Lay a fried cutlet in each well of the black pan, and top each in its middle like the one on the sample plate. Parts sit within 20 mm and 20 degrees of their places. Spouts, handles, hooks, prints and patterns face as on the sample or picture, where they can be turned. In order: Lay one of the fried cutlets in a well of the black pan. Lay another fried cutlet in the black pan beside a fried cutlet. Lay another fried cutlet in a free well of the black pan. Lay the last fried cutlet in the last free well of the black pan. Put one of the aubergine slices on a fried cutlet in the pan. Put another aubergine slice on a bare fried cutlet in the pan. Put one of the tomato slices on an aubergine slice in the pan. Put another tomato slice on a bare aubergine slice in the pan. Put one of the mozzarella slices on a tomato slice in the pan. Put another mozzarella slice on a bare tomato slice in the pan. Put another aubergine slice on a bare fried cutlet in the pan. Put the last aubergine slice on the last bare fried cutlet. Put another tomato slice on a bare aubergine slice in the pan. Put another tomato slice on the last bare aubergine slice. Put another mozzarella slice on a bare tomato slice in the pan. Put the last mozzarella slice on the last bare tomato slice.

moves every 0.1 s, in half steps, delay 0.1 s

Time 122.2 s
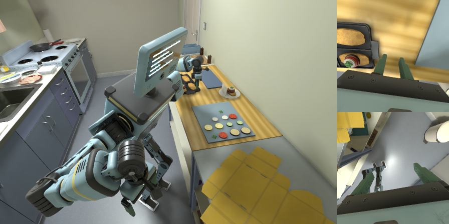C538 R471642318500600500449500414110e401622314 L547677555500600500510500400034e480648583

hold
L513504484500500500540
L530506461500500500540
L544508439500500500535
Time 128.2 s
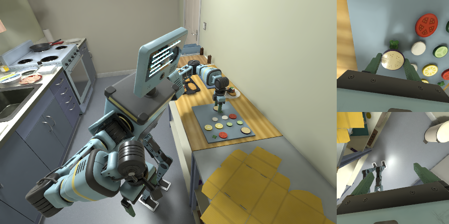C538 R470642319500600500449500414110e402623314 L577692505500600499510499400060e533641572

L466500602e405534547
L468500603e402532539
L467500605e403532530
L468500603e404530524
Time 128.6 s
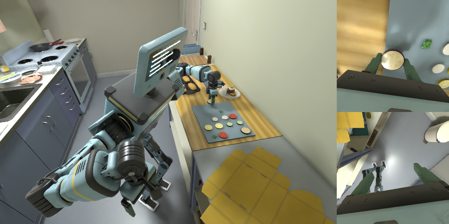C538 R470642319500600500449500414110e401622314 L570692528500600499510499400060e511649580

L467500605e407522516
L465500604
L465500604
L466500602
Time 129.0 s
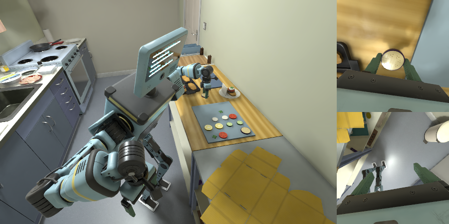C538 R470642319500600500449500414110e402623314 L562692551500600499510499400060e491654583

L468500603
L467500605
L467500605e450498496
L467500605e459494496
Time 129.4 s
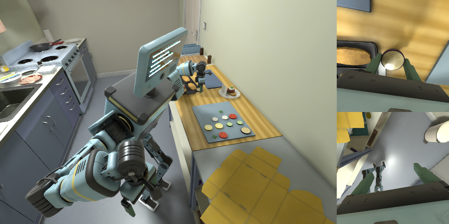C538 R470642319500600500449500414110e402623314 L554692574500600499510499400060e479655582

L468500603501500498500e468492497
L466500602
L465500604
L467500605
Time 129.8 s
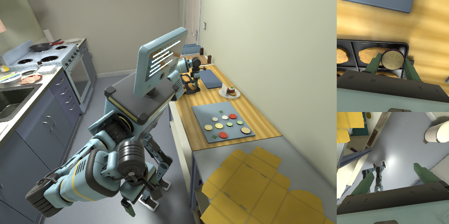C538 R470642319500600500449500414110e402623314 L547692596500600499510499400060e473654581

L467500605
L467500605
L468500603
L470502599
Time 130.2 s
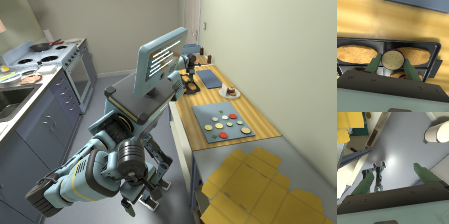C538 R470642319500600500449500414110e402623314 L539693620500600499510499400060e474651582

L474506591
L478512575503500499500
L486516547
L496518525
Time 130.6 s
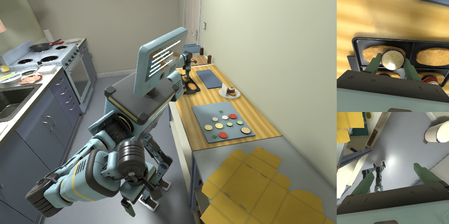C538 R470642319500600500449500414110e402623314 L533694638500600499510499400060e480648583

L499512511
hold
hold
hold
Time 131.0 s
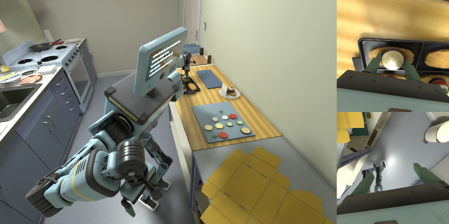C538 R470642319500600500449500414110e402623314 L532696640500600500510500400060e481649583

L499502502
L497504505
L494504506
L494504506
L494504508
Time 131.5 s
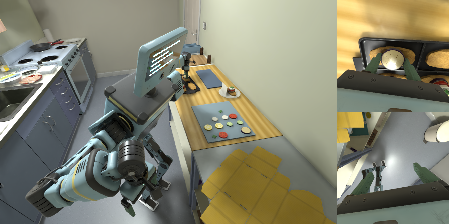C538 R470642319500600500449500414110e402623314 L532697641500600500510500400060e481649583

L494506506
L499510502
L500512500
L500512500
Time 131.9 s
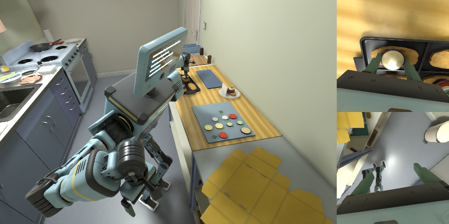C538 R470642319500600500449500414110e402623314 L531699642500600500510500400060e481649583

L500500500
hold
hold
hold
